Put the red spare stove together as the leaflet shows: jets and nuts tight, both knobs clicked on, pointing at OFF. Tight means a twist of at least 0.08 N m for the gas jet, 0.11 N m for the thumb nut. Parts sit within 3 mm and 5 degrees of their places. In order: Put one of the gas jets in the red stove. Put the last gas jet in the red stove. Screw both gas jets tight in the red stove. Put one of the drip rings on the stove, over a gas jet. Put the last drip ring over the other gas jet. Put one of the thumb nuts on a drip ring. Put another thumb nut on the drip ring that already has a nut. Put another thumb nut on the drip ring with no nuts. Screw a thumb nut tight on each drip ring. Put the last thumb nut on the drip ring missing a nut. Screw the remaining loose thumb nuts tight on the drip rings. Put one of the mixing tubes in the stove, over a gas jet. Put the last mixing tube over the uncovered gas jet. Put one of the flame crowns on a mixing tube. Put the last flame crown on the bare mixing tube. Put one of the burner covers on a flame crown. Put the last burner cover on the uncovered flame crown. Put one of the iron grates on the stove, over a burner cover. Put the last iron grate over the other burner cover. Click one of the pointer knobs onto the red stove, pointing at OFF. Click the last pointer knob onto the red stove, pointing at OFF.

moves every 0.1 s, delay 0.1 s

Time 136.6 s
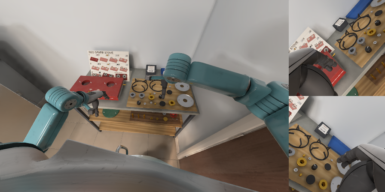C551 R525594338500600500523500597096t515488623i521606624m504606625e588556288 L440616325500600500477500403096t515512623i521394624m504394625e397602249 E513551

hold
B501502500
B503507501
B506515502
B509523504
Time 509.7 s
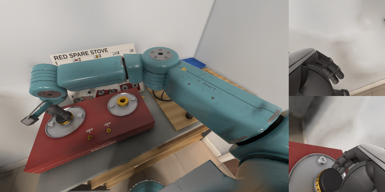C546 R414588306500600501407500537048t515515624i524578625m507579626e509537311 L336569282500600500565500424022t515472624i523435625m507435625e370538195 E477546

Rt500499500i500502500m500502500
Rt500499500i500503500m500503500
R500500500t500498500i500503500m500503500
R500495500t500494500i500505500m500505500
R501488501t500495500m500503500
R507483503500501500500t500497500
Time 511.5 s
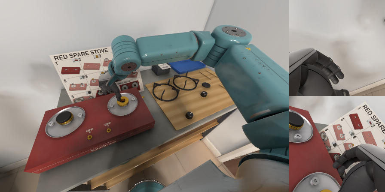C546 R467577327500600500421500561061t515508624i524585625m507585626e556528326 L336569282500600500565500424022t515472624i523435625m507435625e370538195 E477546

R553501522500508499500
R553502521500508500500e550504488
R553502521500508500500e549502484
R553502521499508499500
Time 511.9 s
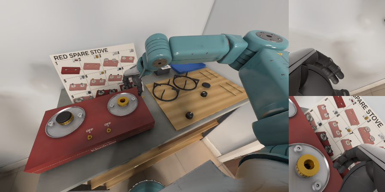C546 R489577336499600501429499570061t515508624i524585625m507585626e578530323 L336569282500600500565500424022t515472624i523435625m507435625e370538195 E477546

R553503521499509499500
R553503522500509499500
R553504522500508499500
R553504521500508500500
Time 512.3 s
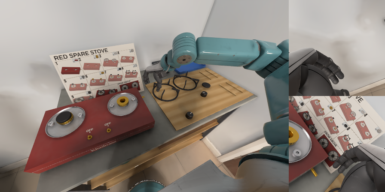C546 R512578345500600500438500578061t515508624i524585625m507585626e597533314 L336569282500600500565500424022t515472624i523435625m507435625e370538195 E477546

R553504521500508500500
R552505522500508500500
R552506522500508499500
R553506521500508499500
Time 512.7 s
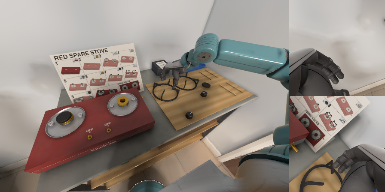C546 R534580354500600500447500585061t515508624i524585625m507585626e611538303 L336569282500600500565500424022t515472624i523435625m507435625e370538195 E477546

R553506521500509500500
R553507522500509500500
R552508522500508500500
R552509521501508499500
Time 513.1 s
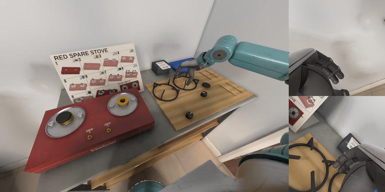C546 R556583363500600500458500591061t515508624i524585625m507585626e619540293 L336569282500600500565500424022t515472624i523435625m507435625e370538195 E477546

R552510521501508499500
R553511521500508500500
R552512521500508500500
R552513521500508499500
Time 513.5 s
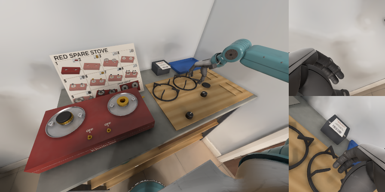C546 R578588372500600500469500595061t515508624i524585625m507585626e622541287 L336569282500600500565500424022t515472624i523435625m507435625e370538195 E477546

R551515521500509499500
R550518520501508500500
R548519519501508500500
R539518515500506499500
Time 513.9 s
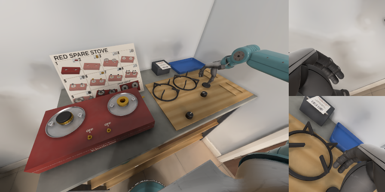C546 R600594381500600500480500598061t515508624i524585625m507585626e622542287 L336569282500600500565500424022t515472624i523435625m507435625e370538195 E477546

R526515511500504499500
R513509506
R505503502501501500500
hold
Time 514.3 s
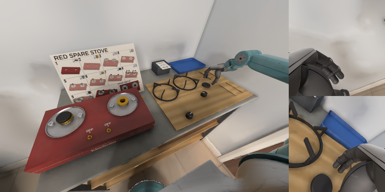C546 R609600385500600500485500599061t515508624i524585625m507585626e621543290 L336569282500600500565500424022t515472624i523435625m507435625e370538195 E477546

hold
R499500500
R499505500
R499513500
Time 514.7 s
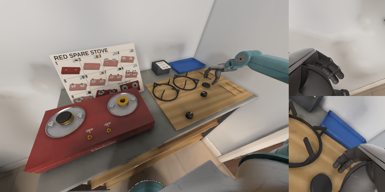C546 R609600385500600500485500599061t515508624i524585625m507585626e621543290 L336569282500600500565500424022t515472624i523435625m507435625e370538195 E477546

R499520501
R499522500
R499518500
R500512500
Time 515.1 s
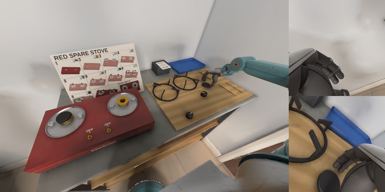C546 R609608385500600500485500599061t515508624i524585625m507585626e620544291 L336569282500600500565500424022t515472624i523435625m507435625e370538195 E477546

R500506500
R500502500
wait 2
Rt500506500i500495500m500495500
hold
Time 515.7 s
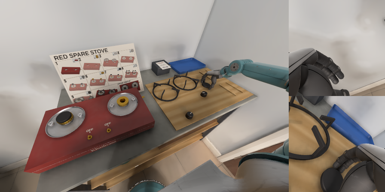C546 R609610385500600500485500599061t515508624i524585625m507585626e620544291 L336569282500600500565500424022t515472624i523435625m507435625e370538195 E477546

Ri500495500m500495500
Rt500504500i500495500m500495500
Rt500504500i500495500m500499500
Rt500499500i500495500
Rt500504500i500499500m500497499
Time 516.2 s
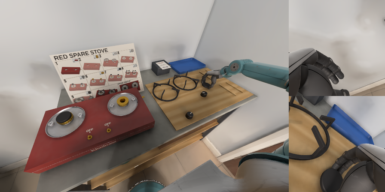C546 R609610385500600500485500599050t515514625i524578625m507579626e620544291 L336569282500600500565500424022t515472624i523435625m507435625e370538195 E477546

Rt501510499i499497500m500494499
Rt501515498i499495499m499493498
hold
R500497500t501514498i499493499m500492498
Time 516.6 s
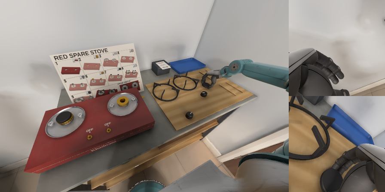C546 R609610385500600500485500599048t515515624i524577625m506578625e620544291 L336569282500600500565500424022t515472624i523435625m507435625e370538195 E477546

R499491500
R497483499
R495476498t500514498
R488469495
